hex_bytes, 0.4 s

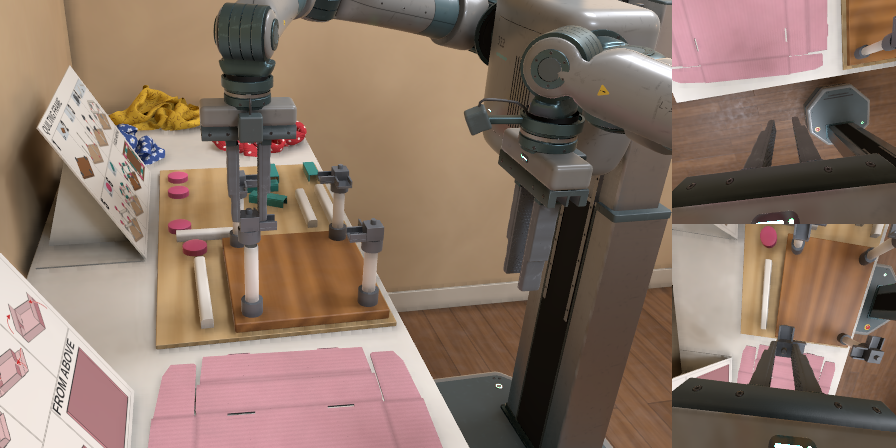R -111 435 900, -1 100 0, 98 1 21, 27. L 247 419 722, 0 100 0, -20 0 98, 31. Base. Camera 640, 2 45 89, 100 -4 0

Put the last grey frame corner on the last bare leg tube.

808807879800800800FFF800800800800800800C25800800800
